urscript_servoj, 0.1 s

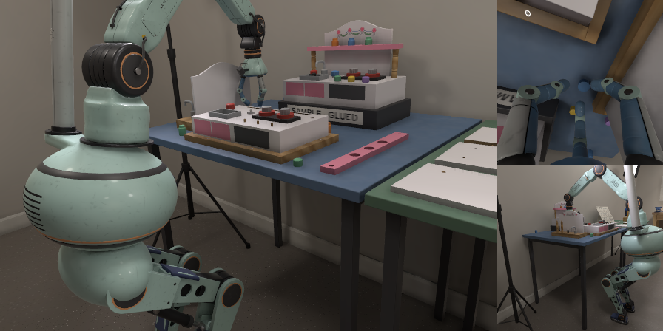R joints -12 28 90 -3 52 -63, 509 109 832, 0 0 -100, 24 97 0, 39, tips 0 -27 146, 24 14 146, -24 14 147. Torso joints 156. Base. Camera -453 -860 1060, 65 69 -32, 71 -70 -7
servoj([-0.2070, 0.4870, 1.5646, -0.0525, 0.9020, -1.0973])
rq_move(185)
set_thumb([0.000, -0.027, 0.146])
set_index([0.024, 0.014, 0.146])
set_middle([-0.024, 0.014, 0.147])
set_torso([0.156])
set_base([0.000, 0.000, 0.0000])

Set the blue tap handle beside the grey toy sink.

servoj([-0.2186, 0.5445, 1.5209, -0.0587, 0.8803, -1.2875])
set_thumb([0.000, -0.028, 0.146])
